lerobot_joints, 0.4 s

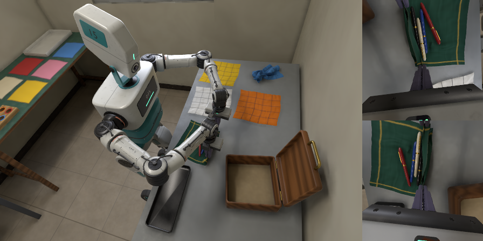R joints 93 27 -101 95 95 -81 -16, 452 -96 42, -6 1 -100, 99 -13 -6, 3. L joints 83 26 -87 91 88 -92 -32, 454 95 42, -9 1 -100, -99 13 9, 2. Torso joints 313. Base. Camera 621 -632 1052, -29 56 -77, 94 29 -15
{"right_j1.pos": 93.1, "right_j2.pos": 26.9, "right_j3.pos": -100.7, "right_j4.pos": 94.8, "right_j5.pos": 95.4, "right_j6.pos": -81.3, "right_j7.pos": -15.7, "right_grip.pos": 2, "left_j1.pos": 82.9, "left_j2.pos": 25.8, "left_j3.pos": -87.2, "left_j4.pos": 91.4, "left_j5.pos": 88.3, "left_j6.pos": -92.5, "left_j7.pos": -31.8, "left_grip.pos": 1, "t1.pos": 313.2, "forward.pos": 0.0, "left.pos": 0.0, "turn_left.pos": 0.0}

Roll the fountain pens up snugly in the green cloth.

{"right_j1.pos": 91.8, "right_j2.pos": 25.6, "right_j3.pos": -99.9, "right_j4.pos": 88.1, "right_j5.pos": 98.3, "right_j6.pos": -83.1, "right_j7.pos": -21.4, "right_grip.pos": 3, "left_j1.pos": 83.2, "left_j2.pos": 20.5, "left_j3.pos": -86.9, "left_j4.pos": 78.3, "left_j5.pos": 92.0, "left_j6.pos": -96.7, "left_j7.pos": -39.3, "left_grip.pos": 3, "t1.pos": 313.2, "forward.pos": 0.0, "left.pos": 0.0, "turn_left.pos": 0.0}
